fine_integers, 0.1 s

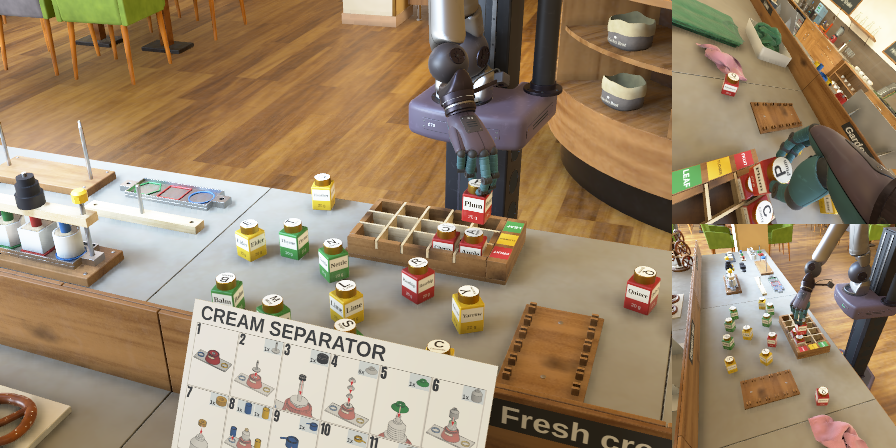R 415 189 192, 1 0 -100, 65 76 0, 31, tips 15 22 124, 24 68 125, 6 68 126, -10 41 57, -22 41 52. Base. Camera 1737 701 881, -74 -47 -48, -51 86 -5
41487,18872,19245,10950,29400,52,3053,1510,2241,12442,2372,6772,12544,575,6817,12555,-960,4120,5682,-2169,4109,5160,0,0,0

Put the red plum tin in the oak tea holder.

42429,12397,19288,10437,29592,37,1579,1609,3826,12057,2269,5948,12351,558,6092,12332,-1061,4211,5590,-2166,4198,5069,-10,6,0
